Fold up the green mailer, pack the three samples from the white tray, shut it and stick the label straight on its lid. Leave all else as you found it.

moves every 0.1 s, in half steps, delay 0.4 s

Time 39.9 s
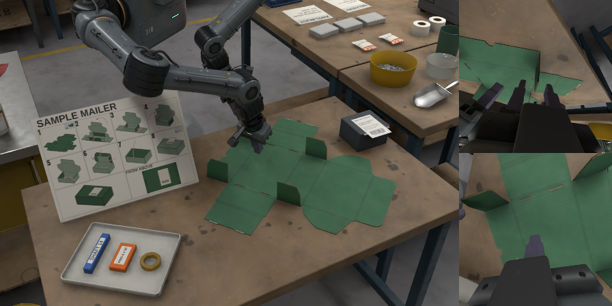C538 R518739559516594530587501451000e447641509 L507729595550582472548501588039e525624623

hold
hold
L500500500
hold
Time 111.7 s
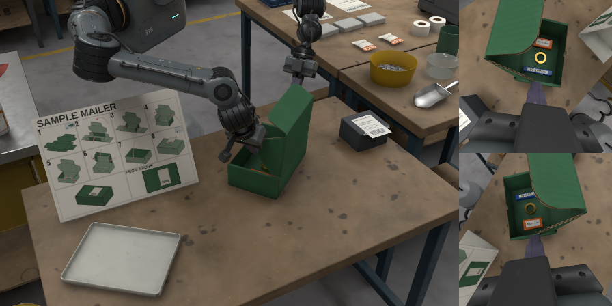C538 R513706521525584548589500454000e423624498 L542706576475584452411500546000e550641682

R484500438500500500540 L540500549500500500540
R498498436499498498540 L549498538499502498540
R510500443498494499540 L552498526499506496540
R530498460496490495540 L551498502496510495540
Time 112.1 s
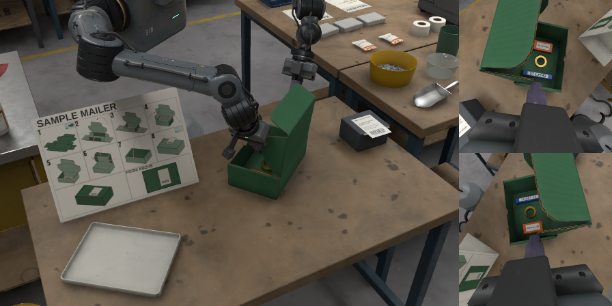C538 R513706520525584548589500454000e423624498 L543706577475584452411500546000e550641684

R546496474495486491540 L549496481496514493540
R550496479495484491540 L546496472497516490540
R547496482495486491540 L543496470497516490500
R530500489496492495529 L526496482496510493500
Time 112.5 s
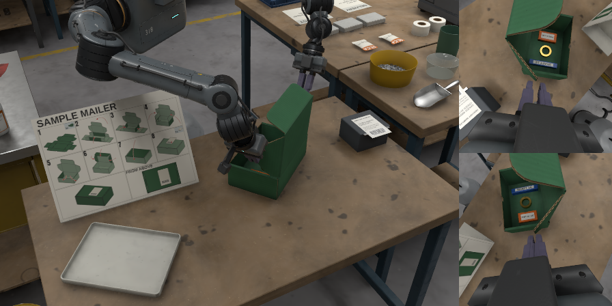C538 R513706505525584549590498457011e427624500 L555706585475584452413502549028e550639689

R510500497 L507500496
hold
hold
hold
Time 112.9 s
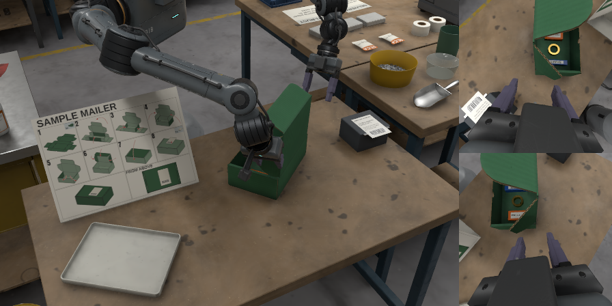C538 R523705501525584549594491467044e439624505 L564705579475584452419509558075e550637680

hold
hold
hold
hold
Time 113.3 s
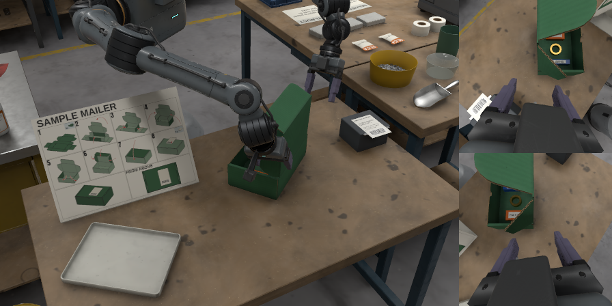C538 R523705501525584548594491467075e439624505 L564705579475584452420510559075e550637680

hold
hold
L499500498
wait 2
L500502500
hold
R501500504500498500500 L497500497
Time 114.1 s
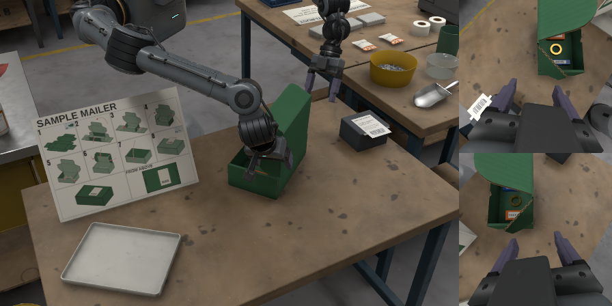C538 R523705501525584548594491467075e439624505 L564705579475584452420510558075e550637680

R508498521499492496500 L488498481499506496500
R516496539496488493500 L477496465498512492500
R512494548495484491500 L468494462495516491500e501490475
R507494550495482489500 L462494463495518491500
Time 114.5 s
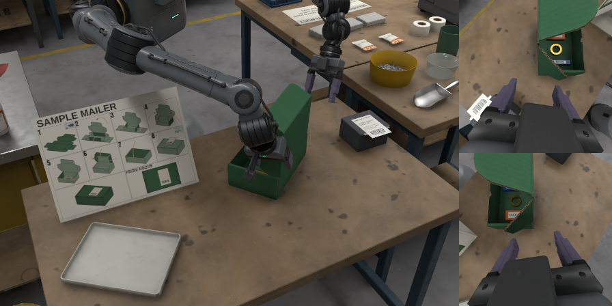C538 R523705501525584548594491467075e439624505 L564705579475584452419510558075e550637680

R509494552495482489500 L464494463495518489500
R510496549495482489492 L466496462495518489491
R499500540498488492500 L468498478496512493500
R482504530498494494483 L465504496496506495483
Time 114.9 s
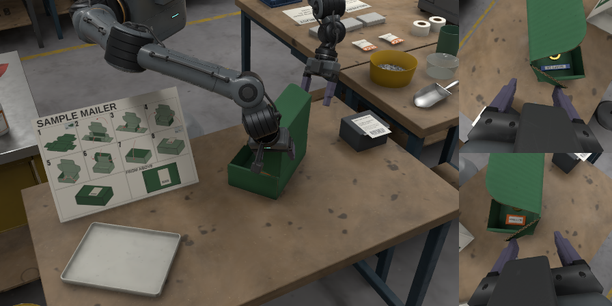C538 R526704511525584548596483479075e438622504 L558704571475584452428517567075e550636674

R467510522495498489500 L464512513495502491500
R459514516493500483481e426506470 L461514522491500484497
R455518518489500476500e414510469 L457520523487500477500e504514557
R456524521487500470500e410520472 L457524523486500473500
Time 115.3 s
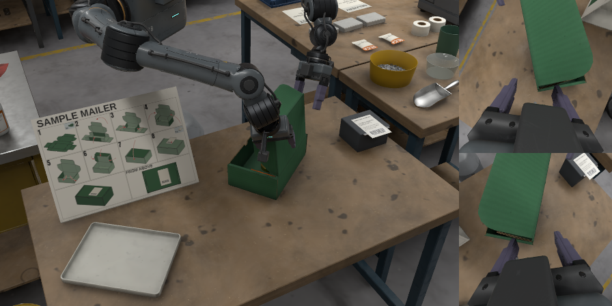C538 R527704519525584548597477489075e437622504 L551704566476584452436523573066e549636671

R458530521487500470500 L459530523485500471500
R462538520485500471500 L462538520485502471500
R466542519485500471500 L465544517485502471500
R471538515488500474500 L471540515486500475500
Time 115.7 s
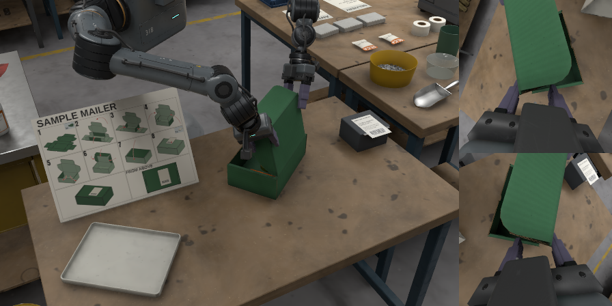C538 R517708523540582541591459493056e417624496 L542708571490583444442541570056e550639684

R482524510493500483500 L484526509494500485500
L497510503498500494500
hold
hold
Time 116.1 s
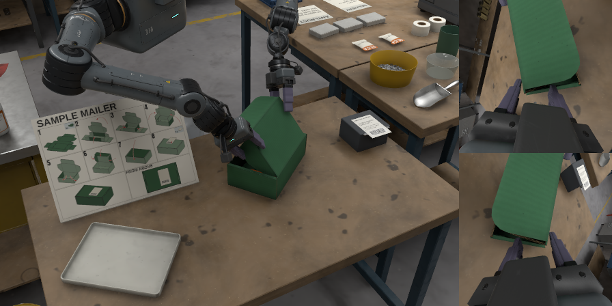C538 R509716527557576532580440499056e402631494 L534716575507576435453560565056e549646691

hold
R490478482500504508526
R481456466499508517529
R483456472496514528500 L498502499
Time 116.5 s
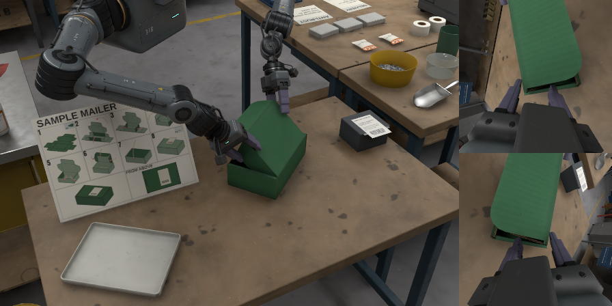C538 R509717528559574531579438499056e400632494 L534717576509575434455562564056e549647692

R488468487496522541500e553446509
R493472496495526552500
R491472497494528556505
R492472500493528554500
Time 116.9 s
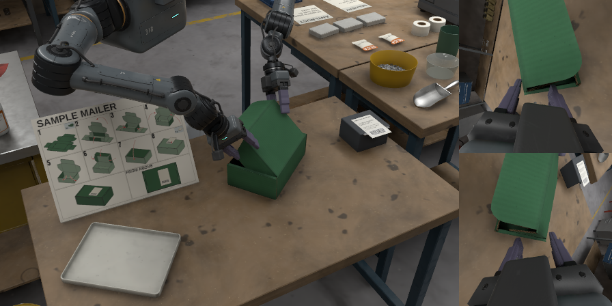C538 R506711523554580528584445496059e399629494 L534717576509575434454562564056e549647692

R492474502494526550500
R493476504494522543500
R493480506495518539500
R497482511496516537500e577470548
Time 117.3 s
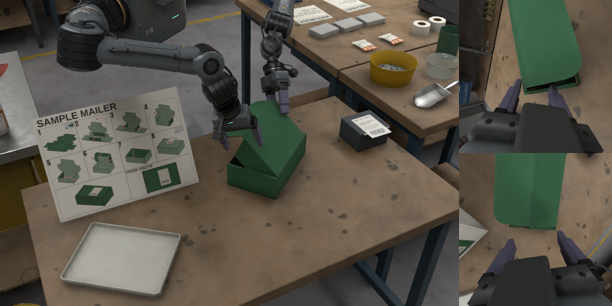C538 R504704522520597516596484477086e419615499 L534717576509575434455562564056e549647692

R501482516497516532500e577464556
R513486536496514528500e575470563
R523494558496510522500e576480567
R536502579497506511500e566494560
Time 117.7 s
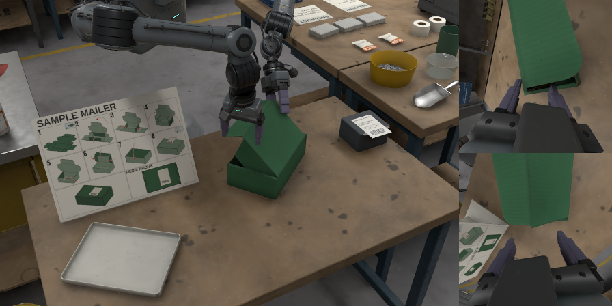C538 R503700524492599513592512463086e437608508 L534717576509575434455562564056e549647692

R542510586e554506549
R533524569
R523536548502500499500
R511546524
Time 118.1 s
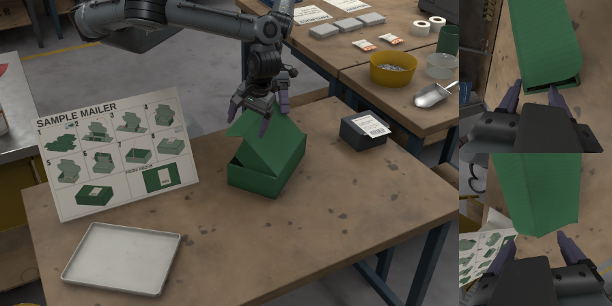C538 R507698534478597512586525456086e450604518 L534717576509575434455562564056e549647692

R504550507499500498480
R502536499494500487500
R501520498488500474472
R501514498485500471500
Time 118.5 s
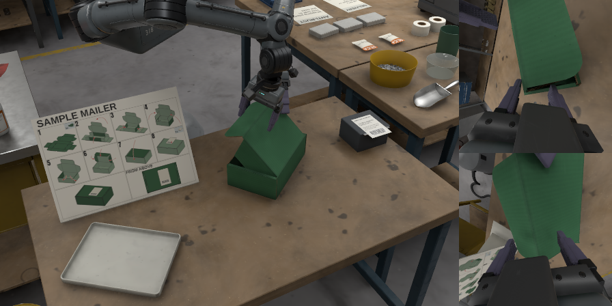C538 R514705547477597512586526455086e461609527 L534717576509575434455562564056e549647692

R503514497485500469470
R507512496485500469500
R503512497485500471500e478496482
R505514496485500469500e481494487
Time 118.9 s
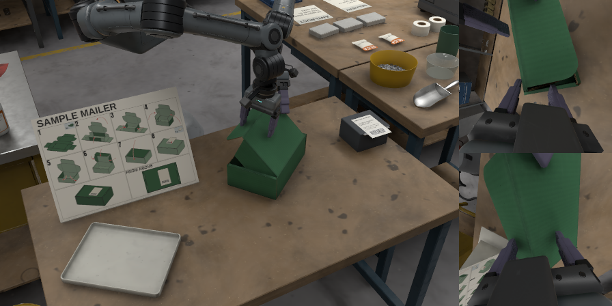C538 R514711547492600504588509454066e456611521 L534717576509575434454562564056e549647692

R507512496485500471500
R504506499490500482500
hold
hold
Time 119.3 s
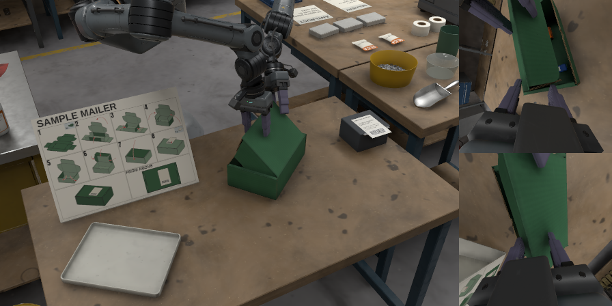C538 R515713547512599494588486454050e452610517 L533717576509575434455562564056e549647692

R499514496495498491500 L513480523500498500500
R496524495490496480500 L529462541500496500495
R492530500489496476500 L546466530504486499500
R492530500489496478500 L557480504508474498488e504474478
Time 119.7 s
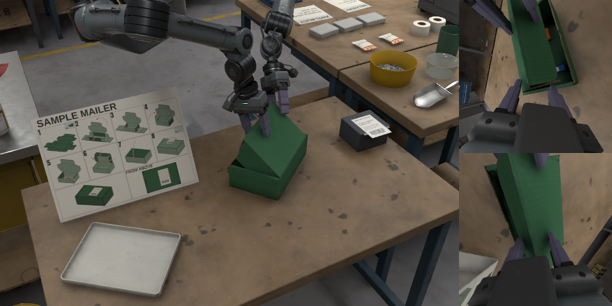C538 R515714547523596488586474455050e449610515 L534717576509575434455562564056e549647692

R491530498490498480500 L570494475511464495500e510478436
R489528499491500484506e499532490 L580502460513456494480e510484407
R486520502501500502500 L580504453513452494500e505488392
R482512503511500522509 L580504453515452494494e499488384
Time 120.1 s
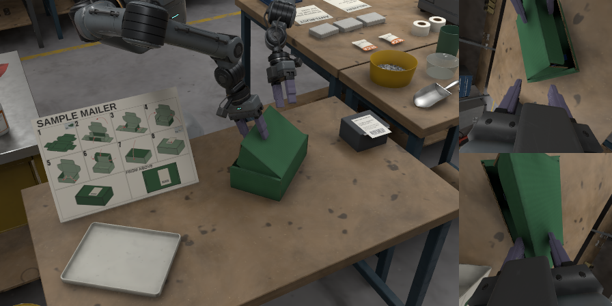C538 R514720547539590481581456461051e448614513 L543711581517577438448560561056e549642696

R481508506514500531500 L575506457515454494500e490490384
R481508508514500533509 L564504464513458494500
R484510509514500531500 L538502480507474496500
R485516506515500531500 L511502495
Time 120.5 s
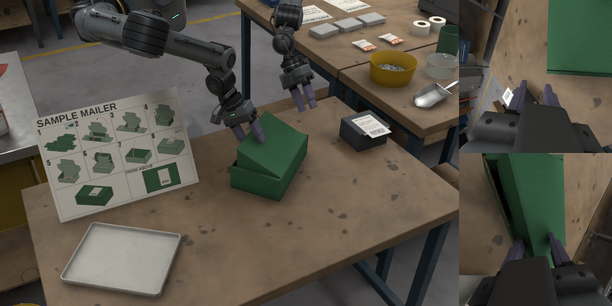C538 R512723547540590481581456461053e448617512 L561712572539581456432558546030e550639674

R486520508515500531500
R487522506513500530500 L498502501
R491522505512500526500
R493524504511500522500
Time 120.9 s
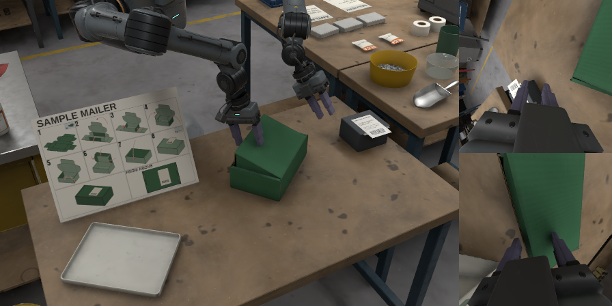C538 R509725548518598492588481457062e450617513 L570712566548582469426557534030e547639660

R495516504506500513500
R498502501501500504497
R499474496499500498500
R502446487498500494484
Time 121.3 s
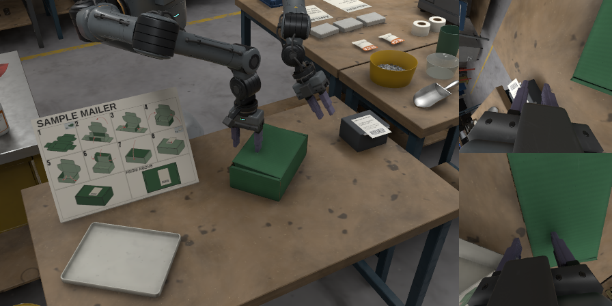C538 R507730549498600501590502457062e454621516 L570712566549582469426557535030e547639659

R510436464498500494500e471456488
R514442444499500496471
R517450432501500498500
R516454428501500498482
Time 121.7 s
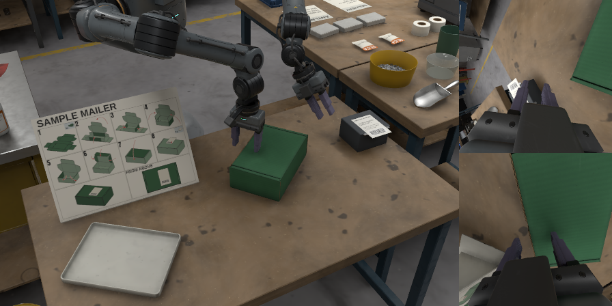C538 R507724548499600501590502457058e452618515 L569712567549582469426557535030e547639659

R518454428501500498500
R519454430501500498485
R518456434
R514462442499500498500
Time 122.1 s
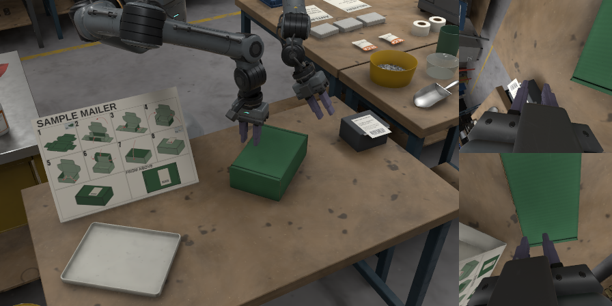C538 R510712534501600502590499457015e445611512 L569712566549582469426557535030e547639659

R509478466
R501496489500500500500
hold
hold
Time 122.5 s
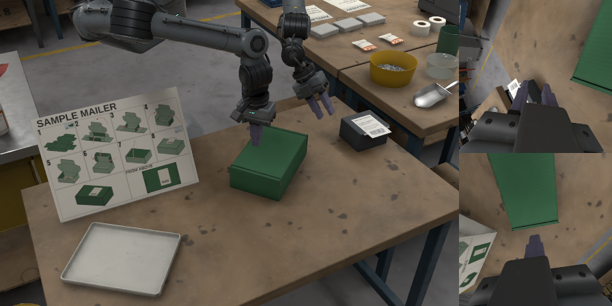C538 R514703520503600502590498457000e442608511 L570712566549582469426557535030e547639659

hold
R503500503 L501500504 B500500499
R508500506500498500500 L504500507500498500500 B500500497
R511500507 L506500513 B500500494
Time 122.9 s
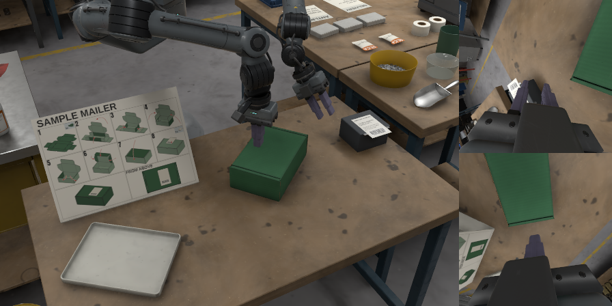C538 R514702518503600502590498457000e442608511 L570712566549582469426557535030e547639659

R514500511500496500500e514494512 L507500517500496500500 B500500492
R517500514500496500500 L511500522500496500500 B500500490
R520500517500496500500 L512500526500496500500 B500500487
R525500520500494500500 L514500531500494500500 B500500485
R527500521500492500500 L514500533500492500500 B500500484
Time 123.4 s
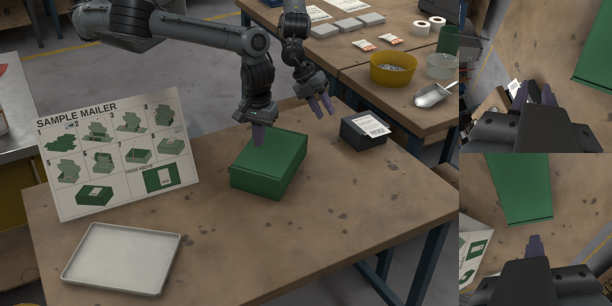C538 R514702518503600502590498457000e442608511 L570712567549582469426557535030e547639660

R530500522500492500500 L517500537500492500500 B500500482
R531500526500492500500 L518500540500492500500 B500500481
R533500528500492500500 L519500542500492500500 B500500480
R535500527500492500500 L519500544500492500500 B500500479
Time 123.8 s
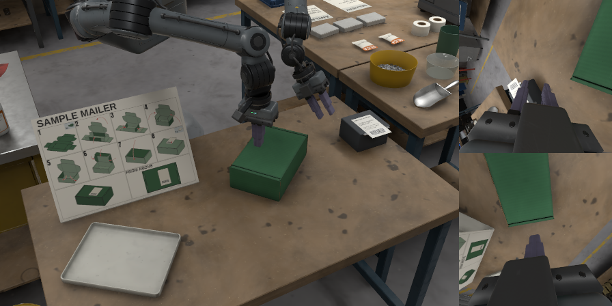C538 R514702519503600502590498457000e442607515 L570712567549582469426557534030e550639659

R536500529500492500500 L520500546500492500500e506492536 B500500478
R536500531500490500500 L523500548500490500500 B500500477
R536500531500490500500 L523500548500490500500 B500500477
R536500531499492498500 L520502546502492499500 B500500477
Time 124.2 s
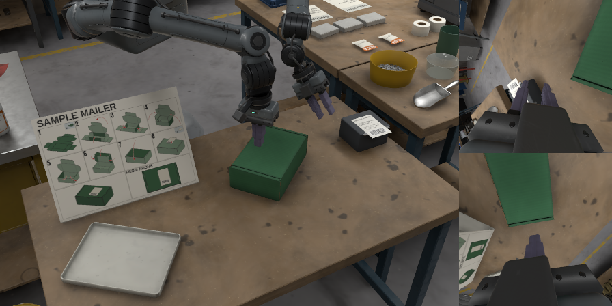C538 R514702519503600502590498457000e441608518 L570712567549582469426557534030e553639659

R536500531499492498500 L520500546502492499500 B500500477
R536500529500490500500 L518500547500490500500 B500500478
R535500527500490500500 L519500544500490500500 B500500479
R533500526500492500500e530498531 L519500542500492500500 B500500480
